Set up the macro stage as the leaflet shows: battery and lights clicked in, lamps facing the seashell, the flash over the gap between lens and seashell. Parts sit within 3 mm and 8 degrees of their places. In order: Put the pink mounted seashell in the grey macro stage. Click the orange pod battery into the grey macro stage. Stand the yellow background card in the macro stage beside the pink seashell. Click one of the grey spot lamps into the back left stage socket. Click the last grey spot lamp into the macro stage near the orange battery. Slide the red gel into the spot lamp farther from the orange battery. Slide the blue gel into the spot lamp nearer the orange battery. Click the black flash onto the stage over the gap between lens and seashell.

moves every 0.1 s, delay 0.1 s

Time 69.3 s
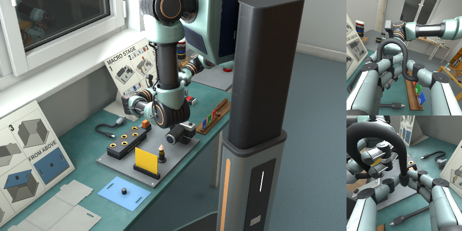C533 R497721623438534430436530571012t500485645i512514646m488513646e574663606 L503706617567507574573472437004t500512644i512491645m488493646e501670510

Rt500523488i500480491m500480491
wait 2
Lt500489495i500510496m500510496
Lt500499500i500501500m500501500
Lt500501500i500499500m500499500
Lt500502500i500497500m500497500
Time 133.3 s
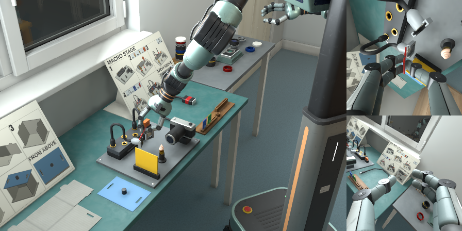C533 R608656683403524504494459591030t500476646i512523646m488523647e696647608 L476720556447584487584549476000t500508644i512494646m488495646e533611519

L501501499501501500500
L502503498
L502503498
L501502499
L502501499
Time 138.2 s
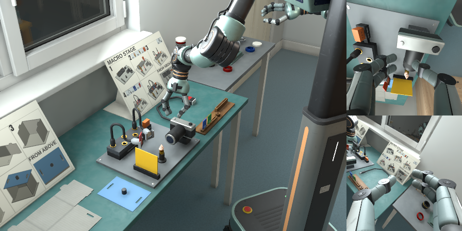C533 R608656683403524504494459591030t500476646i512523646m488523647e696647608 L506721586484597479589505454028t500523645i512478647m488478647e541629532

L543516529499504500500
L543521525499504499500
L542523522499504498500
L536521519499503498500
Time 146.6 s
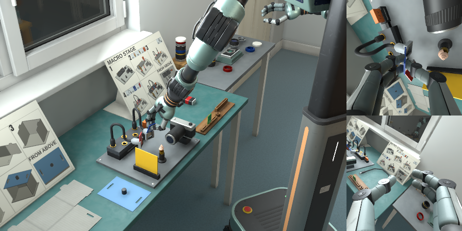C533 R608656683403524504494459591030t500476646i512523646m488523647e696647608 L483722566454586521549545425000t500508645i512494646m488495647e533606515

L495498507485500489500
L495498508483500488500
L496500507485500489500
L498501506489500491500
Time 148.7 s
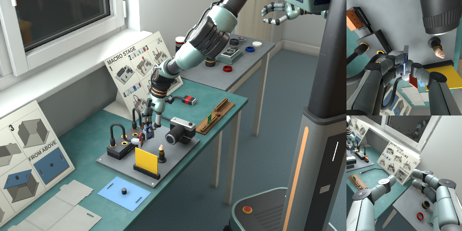C533 R608656683403524504494459591030t500476646i512523646m488523647e696647608 L480728570475596492555507417000t500510645i512493647m488494647e530618528

Lt500503499i500496499m500496499
Lt500509499i500490499m500489499
Lt500518500i500483500m500482500
Lt500524500i500477500m500477500
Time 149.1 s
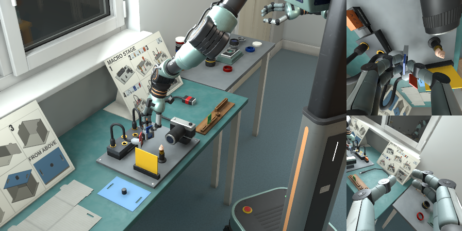C533 R608656683403524504494459591030t500476646i512523646m488523647e696647608 L480728570475596492555507417012t500516645i512487646m488488646e530618528

Lt500522501i500477501m500476501
Lt500513500i500484500m500484500
hold
Lt500502500
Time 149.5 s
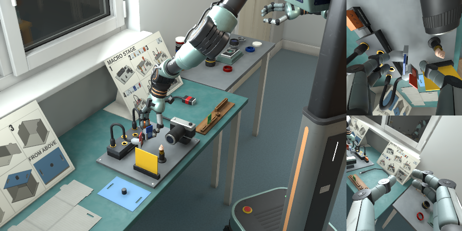C533 R608656683403524504494459591030t500476646i512523646m488523647e696647608 L480728570475596492555507417058t500539645i512463647m488463647e530618528

hold
Lm500499500
L501492499
L501481499
L507476504501495499500
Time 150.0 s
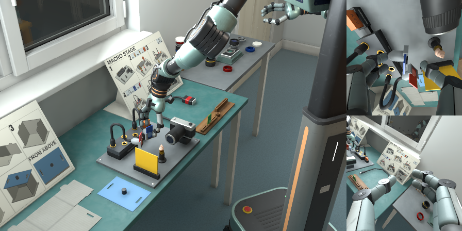C533 R608656683403524504494459591030t500476646i512523646m488523647e696647608 L480727570475596492555507417062t500540645i512461646m488461647e529616528

L516479512502488497500
L522485523502481496500
L525489533503475496500
L525491541503472497500
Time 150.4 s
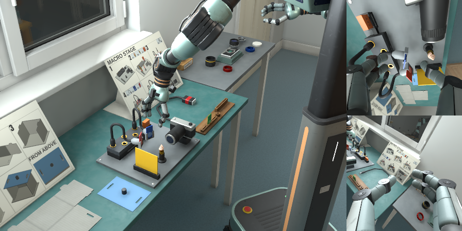C533 R607656683403524504494459591030t500476646i512523646m488523647e696647608 L486719575480597490568507427062t500540645i512461646m488461647e525610526

L522492545503471497500
L519492551503470497500
L516493552503471498500
L516494552502471498500
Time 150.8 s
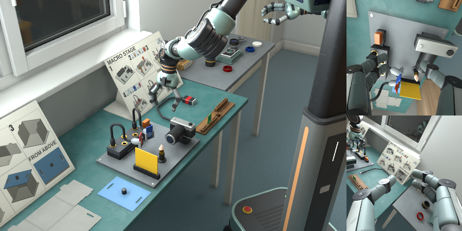C533 R608656683403524504494459591030t500476646i512523646m488523647e696647608 L495715594489599488593506464062t500540645i512461646m488461647e530623535

L517493551501471498500
L517493551501471498500
L518493552500471498500
L519492551499472497500
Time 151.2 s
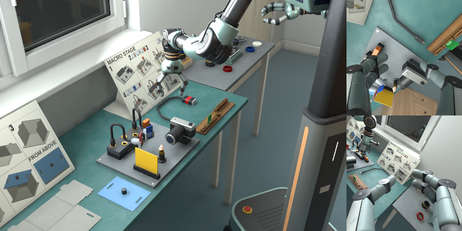C533 R608656683403525504494459591030t500476646i512523646m488523647e696647608 L502713617498599488600503507062t500540645i512461646m488461647e537636554

L519492551498473497500
L518492550497473498500
L518492550497473498500
L517491550497474498500
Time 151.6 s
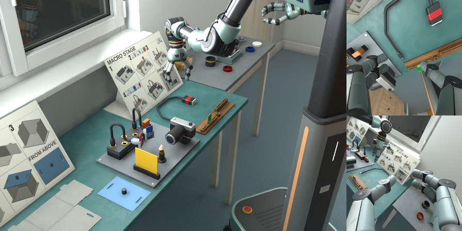C533 R608656683403524504494459591030t500476646i512523646m488523647e696647608 L511710640508599486588500547062t500540645i512461646m488461647e543641578

L517491549498475499500
L518490546499476500500
L517490538500480500500
L512492524500487500500
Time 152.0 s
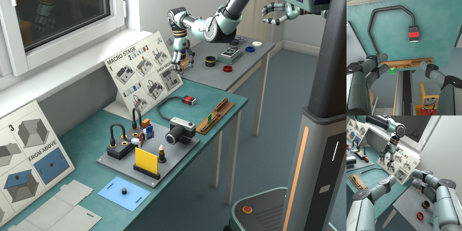C533 R608656683403524504494459591030t500476646i512523646m488523647e696647608 L518707661516598487564500577062t500540645i512461646m488461647e547638599

L505496510500494500500
L501499500
hold
hold
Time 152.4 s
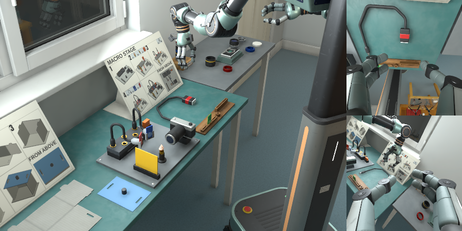C533 R608656683403524504494459591030t500476646i512523646m488523647e696647608 L521705668517598488554501584062t500540645i512461646m488461647e548636604

hold
R501500499
R501504499e499504501 L500503499e499503501
R501510499e499511501 L500510499e499510501
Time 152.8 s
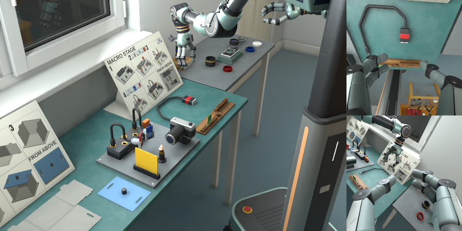C533 R608656683403524504494459591030t500476646i512523646m488523647e696647608 L521705667517598488554501584062t500540645i512461646m488461647e548636604

R500516499e499518501 L501517499e499517501
R500521499e499521501 L501522500e500520502
R501525499e499521501 L500525500e500520502
R501525499e500521501 L500523499e499520502
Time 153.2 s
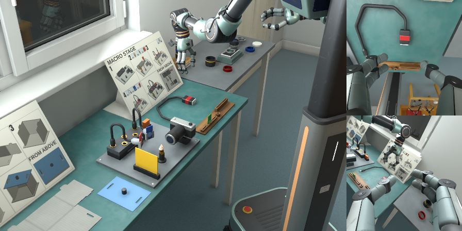C533 R608663683403524504494459591030t500476646i512523646m488523647e696653608 L521712667517598488554500584062t500540645i512461646m488461647e548643604

R501521499e499521501 L501520499e500520501
R501519499e499521501 L501519499e500520501
R501519499e499521501 L501519499e500520501
R500519499e499521501 L501519499e499520500
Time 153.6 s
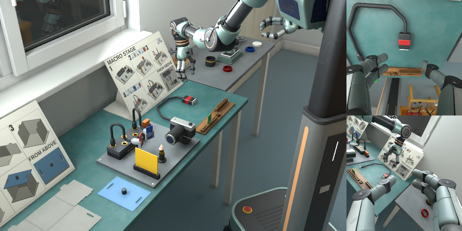C533 R608675683403524504494459591030t500476646i512523646m488523647e696665608 L521723668517598488554500584062t500540645i512461646m488461647e548654605

R500520499e499521501 L501520499e499520501
R501519500e500520501 L500519499e499520501
R501519499e500520501 L500519499e499519501
R501518499e499520501 L501518499e499519501
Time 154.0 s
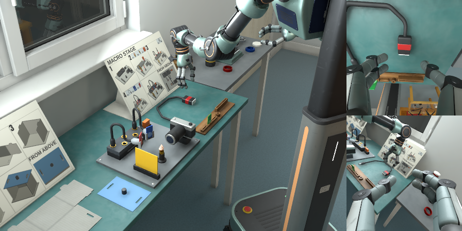C533 R608683683403524504494459591030t500476646i512523646m488523647e696671608 L521732667517598488554500584062t500540645i512461646m488461647e548661605

R500516499e499520501 L501516499e500520500
R501511499e500519502 L501510499e499519499
Re500511501 L500504499e499511500
R501500499
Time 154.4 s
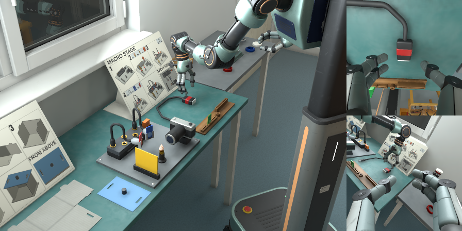C533 R608690683403524504494459591030t500476646i512523646m488523647e696680608 L521738667517598488554501584062t500540645i512461646m488461647e548669604

hold
L501500499
hold
L501501500
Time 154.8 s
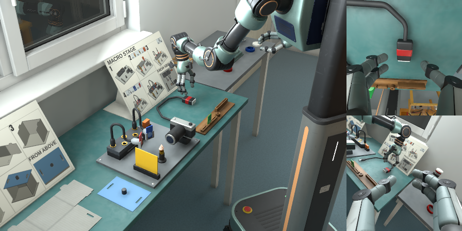C533 R608690683403524504494459591030t500476646i512523646m488523647e697680608 L521739667517598488554500584062t500540645i512461646m488461647e548670604

L501511499
L501521499
L501525499
L500524499501500500500
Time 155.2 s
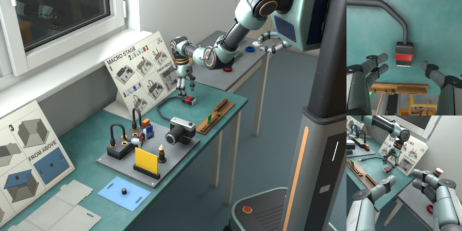C533 R608690683403524504494459591030t500476646i512523646m488523647e696681608 L522745667517598488554500584062t500540645i512461646m488461647e548669605

L500520499
L501516499
L501509499
hold
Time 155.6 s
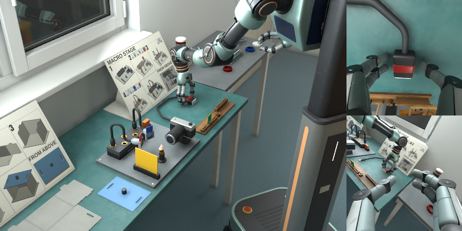C533 R608690683403524504494459591030t500476646i512523646m488523647e696681608 L522753667518598489554500584062t500540645i512461646m488461647e547667609

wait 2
Lt500496500i500504501m500504500
Lt500495500i500505501m500505500
Lt500495500m500505500
Lt500495500i500505500m500505500
